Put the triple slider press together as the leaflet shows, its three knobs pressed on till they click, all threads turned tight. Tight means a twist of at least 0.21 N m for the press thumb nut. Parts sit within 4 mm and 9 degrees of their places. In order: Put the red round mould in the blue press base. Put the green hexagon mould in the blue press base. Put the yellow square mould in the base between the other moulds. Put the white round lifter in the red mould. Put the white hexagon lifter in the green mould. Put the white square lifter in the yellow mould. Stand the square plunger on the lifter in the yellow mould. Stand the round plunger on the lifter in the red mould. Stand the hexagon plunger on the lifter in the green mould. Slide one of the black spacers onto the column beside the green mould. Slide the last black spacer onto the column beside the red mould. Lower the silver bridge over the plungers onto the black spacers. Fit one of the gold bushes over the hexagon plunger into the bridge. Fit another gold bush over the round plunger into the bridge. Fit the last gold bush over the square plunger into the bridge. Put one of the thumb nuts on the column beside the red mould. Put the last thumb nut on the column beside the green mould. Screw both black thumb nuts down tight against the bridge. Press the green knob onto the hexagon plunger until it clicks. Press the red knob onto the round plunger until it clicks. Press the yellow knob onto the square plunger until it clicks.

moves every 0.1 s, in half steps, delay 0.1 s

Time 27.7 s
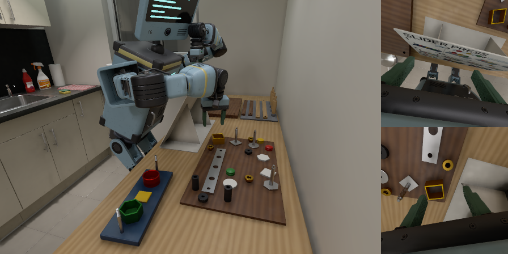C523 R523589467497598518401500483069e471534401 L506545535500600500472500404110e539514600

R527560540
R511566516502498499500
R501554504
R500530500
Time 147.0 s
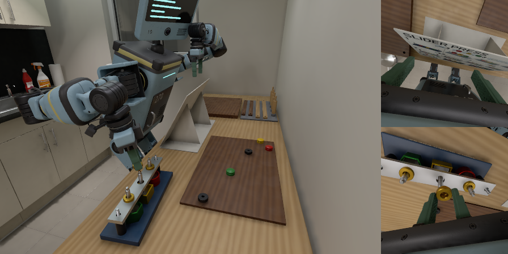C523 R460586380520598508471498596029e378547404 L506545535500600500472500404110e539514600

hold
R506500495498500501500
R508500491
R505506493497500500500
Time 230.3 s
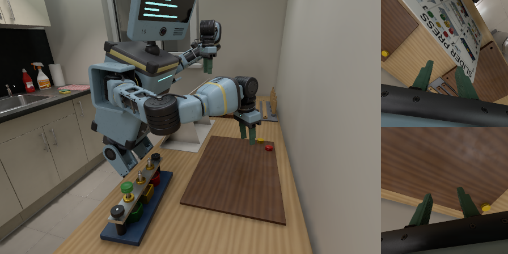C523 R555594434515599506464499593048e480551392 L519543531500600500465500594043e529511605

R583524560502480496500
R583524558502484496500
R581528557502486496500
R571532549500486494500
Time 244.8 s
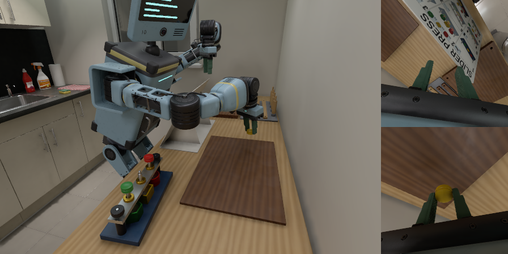C523 R562597462517598513445498584031e494554408 L519543531500600500465500594043e529511605

R417474437
R417478437
R418480436e426486435
R418482436
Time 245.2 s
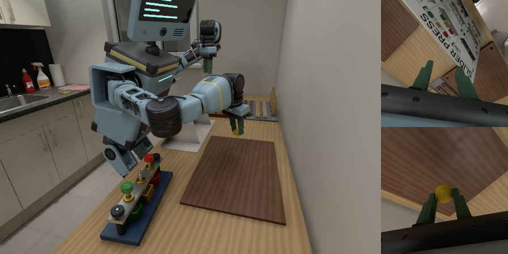C523 R544591447518598513445498584031e479552391 L519543531500600500465500594043e529511605

R417482437
R417484437
R417484434501500502500
R418486436
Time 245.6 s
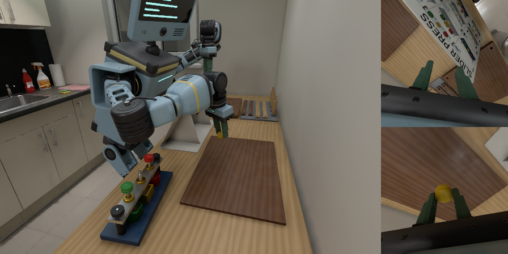C523 R526587433518598513445499584031e460550379 L519543531500600500465500594043e529511605

R416488435
R417490437500500503500
R417490437
R418490436
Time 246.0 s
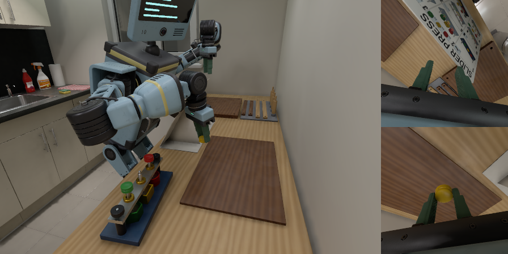C523 R508585419517598513445498584031e437548371 L519543531500600500465500594043e529511605

R418490436
R417492434501500502500
R418492436
R417494437
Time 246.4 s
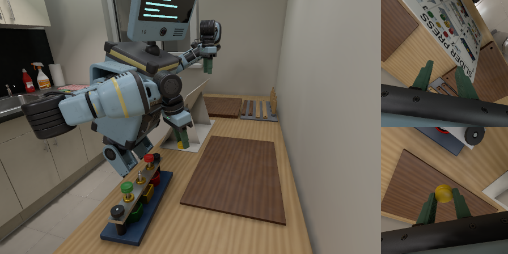C523 R489583404517598514445498584031e411543371 L519543531500600500465500594043e529511605

R417496437e394482536
R417498434e403488541
R418500436e411492544
R422506440
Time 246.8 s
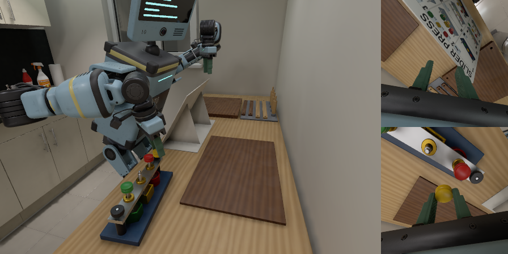C523 R471582390517598514445498584031e387539379 L519542531500600500465500594043e529511605

R433514447
R460524469
R487530490
R500522500
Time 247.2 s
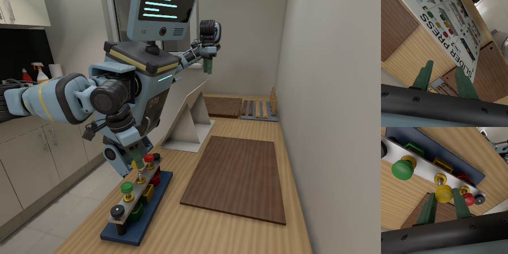C523 R459586381517598514445498584031e374537387 L519543531500600500465500594043e529511605

hold
hold
hold
R505498496499500498500
R509500492497500497500
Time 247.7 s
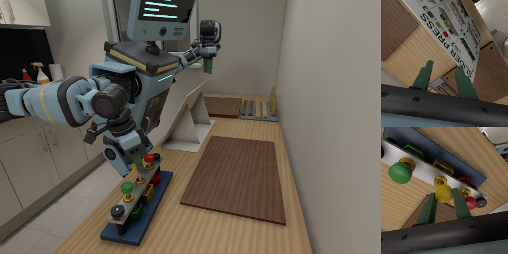C523 R460587381517598513445498584031e374537387 L519543531500600500465500594043e529511605

R508504493
R502510499
R500514500
R498514501
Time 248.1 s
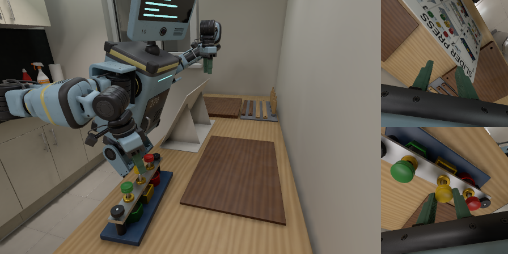C523 R461589380518598512445499584031e375537387 L519543531500600500465500594043e529511605

R500516500
R500518500
R500522500
R500526500
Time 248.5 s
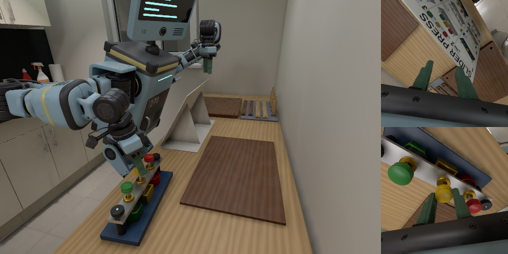C523 R461590380519598512445500584031e374536387 L519543532500600500465500594043e529511605

hold
hold
hold
R499512498
R499502498500500503512
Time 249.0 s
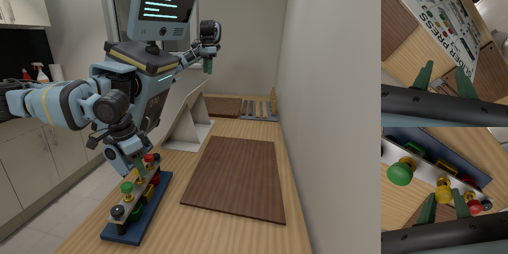C523 R461591380519597512445500584031e374536387 L519543532500600500465500594043e529511605

hold
R500500500
hold
R498496501500500503500
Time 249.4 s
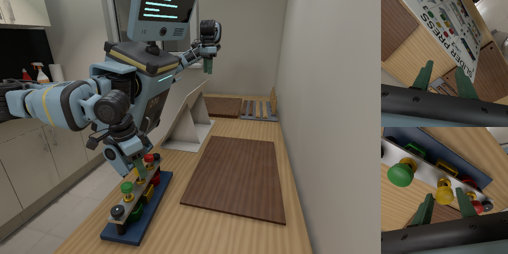C523 R461591379518598512445500584043e375536387 L519543531500600500465500594043e529511605

R499486498495500510500e515502490
R497474497489500518500e524506482
R497474497484500521500
R497480497484500521500
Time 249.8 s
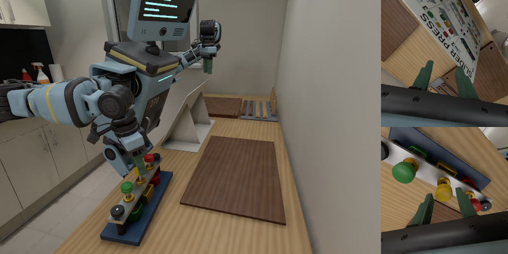C523 R460588379511599508445499584043e377537385 L519543531500600500465500594043e529511605

R499490498492500515500
hold
hold
R500500500500500500470
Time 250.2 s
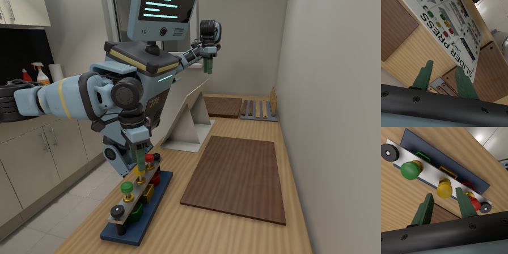C523 R460585379500600501445499584043e383537382 L519543531500600500465500594043e529511605

R500500500
hold
hold
R500502500
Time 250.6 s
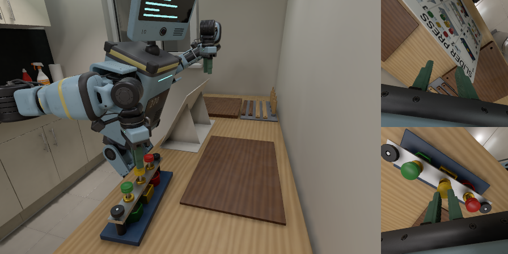C523 R460585379500600501445499584013e383537382 L519543531500600500465500594043e529511605

R500508500
R498514501
R498516501
R500516500
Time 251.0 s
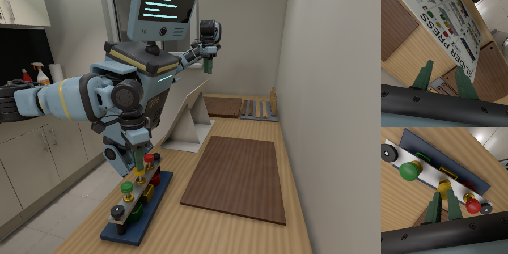C523 R460587379500600501445499584013e382536382 L519543531500600500465500594043e529511605

R500522500
R500528500
R500528500
hold
